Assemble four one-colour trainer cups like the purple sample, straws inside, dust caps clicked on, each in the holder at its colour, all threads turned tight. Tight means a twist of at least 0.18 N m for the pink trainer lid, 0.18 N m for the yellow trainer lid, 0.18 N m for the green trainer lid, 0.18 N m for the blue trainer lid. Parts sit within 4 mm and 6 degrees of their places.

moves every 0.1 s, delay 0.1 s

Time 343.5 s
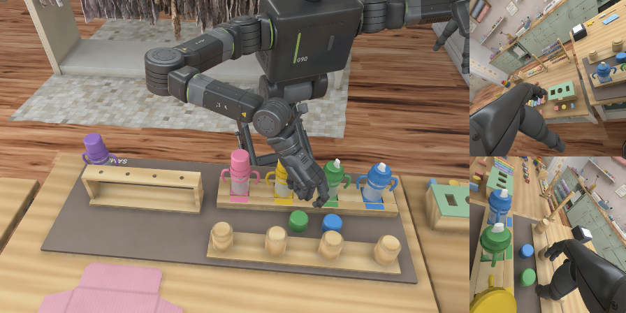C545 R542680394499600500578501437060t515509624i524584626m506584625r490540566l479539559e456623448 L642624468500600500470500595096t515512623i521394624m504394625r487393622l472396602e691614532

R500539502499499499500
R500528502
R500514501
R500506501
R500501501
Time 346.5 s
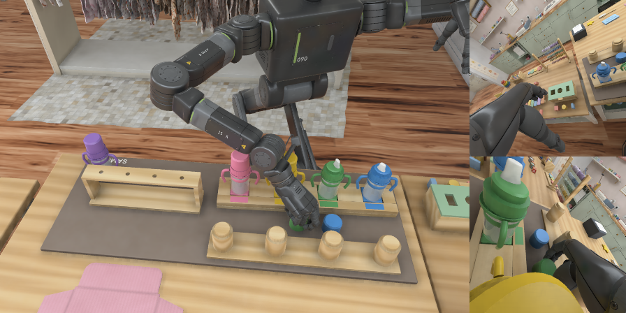C545 R542700394500600500578500438038t515520624i524573625m506573625r490540562l479539556e457631446 L642624468500600500470500595096t515512623i521394624m504394625r487393622l472396602e691614532

R502455503t503533490i498483496m500484495r500500497l500500498e497481503
R505447505t502529492i498486497m500486496l500500498e498478503
R509443509t502525493i498487497m500488496r500501497l500501498
R512443514t502523495i499488498m500489497l500501498
R519448520t502521496i499489498
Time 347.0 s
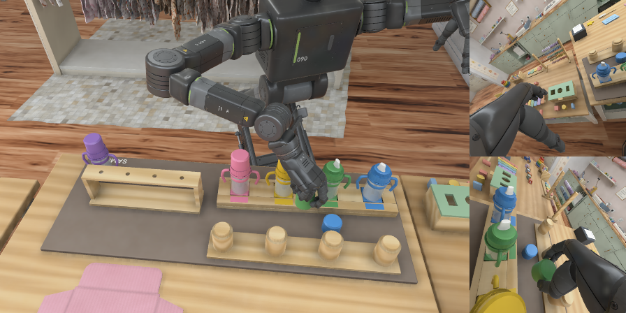C545 R545673397500600500578500438039t515519624i524573625m506573625r490541557l479540552e456621448 L642624468500600500470500595096t515512623i521394624m504394625r487393622l472396602e691614532

R526456527t502520496i499490498m500490497r499501499l500501499
R532466533t502520496
R536474537m500491497r500501499e522479491
R533487534t502523495i498489498m500489497r500502499e522482491
R526502527t502525494i498488497
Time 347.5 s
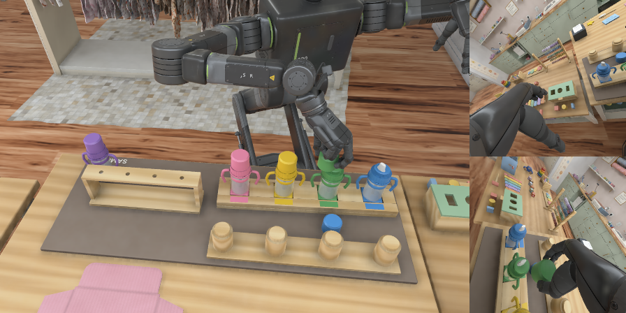C545 R561657413500600500578500438039t515518624i524572626m506573625r490542556l478541551e464611444 L642624468500600500470500595096t515512623i521394624m504394625r487393622l472396602e691614532

R516515517t502526493m500488496
R506524507
R501520502t502526493
R499512500t502527493i499487497m500487496
Rt502528493i499486497
